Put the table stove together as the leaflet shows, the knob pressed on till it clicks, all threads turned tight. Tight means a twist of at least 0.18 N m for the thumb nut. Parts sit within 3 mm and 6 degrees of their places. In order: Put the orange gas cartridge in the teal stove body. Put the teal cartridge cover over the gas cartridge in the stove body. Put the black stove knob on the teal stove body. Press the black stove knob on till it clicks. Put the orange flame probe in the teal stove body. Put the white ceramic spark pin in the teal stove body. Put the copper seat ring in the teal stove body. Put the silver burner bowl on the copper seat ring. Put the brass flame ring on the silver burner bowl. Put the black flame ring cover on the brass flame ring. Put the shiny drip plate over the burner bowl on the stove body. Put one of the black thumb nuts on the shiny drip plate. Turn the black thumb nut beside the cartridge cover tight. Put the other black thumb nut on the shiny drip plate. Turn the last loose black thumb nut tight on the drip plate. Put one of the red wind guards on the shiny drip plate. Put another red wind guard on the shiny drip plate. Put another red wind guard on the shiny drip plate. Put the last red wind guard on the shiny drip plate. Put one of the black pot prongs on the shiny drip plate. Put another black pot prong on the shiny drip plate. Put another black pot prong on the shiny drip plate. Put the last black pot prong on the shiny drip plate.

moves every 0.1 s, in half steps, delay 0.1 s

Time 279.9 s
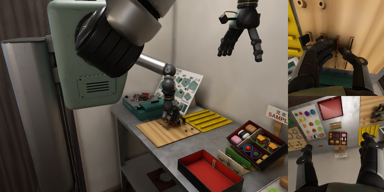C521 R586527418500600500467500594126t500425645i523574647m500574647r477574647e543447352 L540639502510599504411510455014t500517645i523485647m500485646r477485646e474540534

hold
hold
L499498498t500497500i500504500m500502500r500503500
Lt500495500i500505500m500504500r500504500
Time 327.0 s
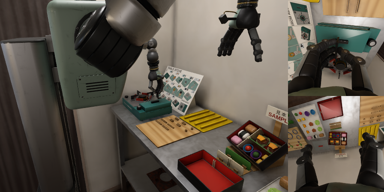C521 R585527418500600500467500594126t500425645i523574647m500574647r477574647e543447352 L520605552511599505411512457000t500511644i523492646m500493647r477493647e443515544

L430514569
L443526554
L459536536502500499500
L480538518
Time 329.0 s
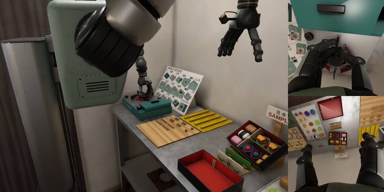C521 R586527418500600500467500594126t500425645i523574647m500574647r477574647e543448352 L505618567515599506411516458000t500511644i523492646m500493647r477493647e430515543

hold
hold
L499498498t500482491i500510496
Lt500491496i500505498m500505498r500505498
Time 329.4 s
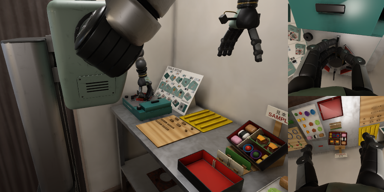C521 R586527418501600500467500594126t500425645i523574647m500574647r477574647e543447352 L505619567515599507411516458000t500511644i523492646m500493647r477493647e430516543

L498496496t500501500i500500501m500500501r500500501
Li500499500m500499500r500499500
hold
L499496498t500500499i500499499m500499499r500499499
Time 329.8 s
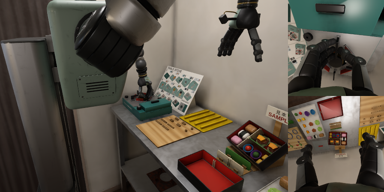C521 R586527418500600500467500594126t500425645i523574647m500574647r477574647e543447352 L505619567515599506411516458004t500513645i523491647m500491647r477492647e430516543

Lt500501499i500498499m500498499r500498499
Lt500505500i500494500m500494500r500494500
L498494496t500510500i500491500m500490500r500489500
L498482496t500512500i500489500m500488500r500487500
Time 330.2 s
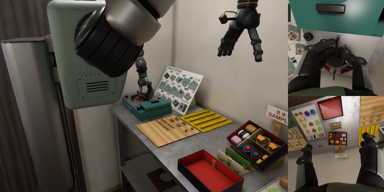C521 R586527418500600500467500594126t500425645i523574647m500574647r477574647e543447352 L505619567515599506411516458012t500517644i523486646m500486647r477487647e430516543

L498466496t500513500i500488500m500487500r500487500
L496448491t500513500i500487500m500488500r500488500
L495434485t500513500i500487500m500488500r500488500
L490428467t500513500i500488500m500488500r500488500
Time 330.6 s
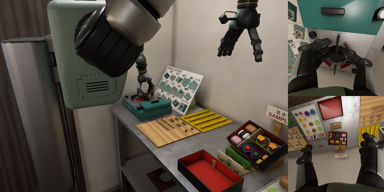C521 R586527418500600500467501594126t500425645i523574647m500574647r477574647e543447352 L505609566515599507411517458041t500531645i523472646m500472647r477472647e426513542

L485426452t500513500i500488500m500488500r500488500
L485432448t500512500i500489500m500489500r500489500
L486444454t500507500m500492500
L489458466498500501500
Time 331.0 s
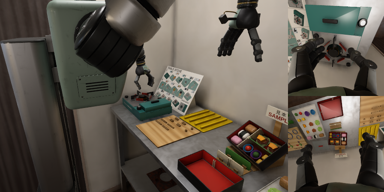C521 R585527418500600500467500594126t500425645i523574647m500574647r477574647e543448352 L502594556515599507411517458066t500544645i523459646m500459647r477459647e420510541

L494470476
L496486486
hold
hold
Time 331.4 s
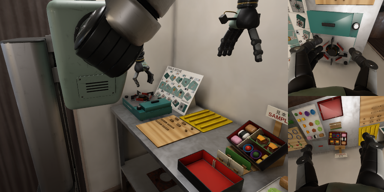C521 R586527418500600500467500594126t500425645i523574647m500574647r477574647e543448353 L501591553515599507411516458069t500544645i523458646m500457647r477458647e419510540

hold
hold
hold
hold
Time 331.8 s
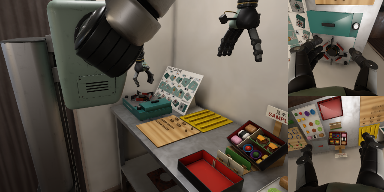C521 R585527418500600500467500594126t500425645i523574647m500574647r477574647e543448352 L501591553515599506411516458069t500544645i523457646m500457647r477458647e419510540

hold
hold
hold
hold
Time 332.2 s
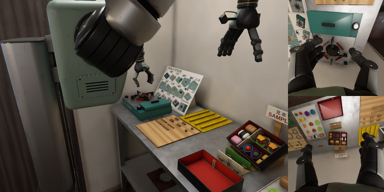C521 R586527418500600500467500594126t500425645i523574647m500574647r477574647e543448352 L501591553515599506411516458069t500544645i523457646m500457647r477458647e419510540

done
